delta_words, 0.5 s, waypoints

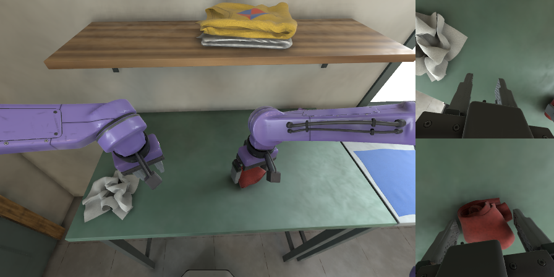R 131 489 300, -2 100 3, 93 0 36, 93. L -152 418 262, 1 98 19, 90 -9 42, 40. Base. Head 0 48. Camera 519, 0 74 67, 100 0 0

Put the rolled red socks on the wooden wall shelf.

R down 14 away 1 tipaway 0 L right 0 B500500500
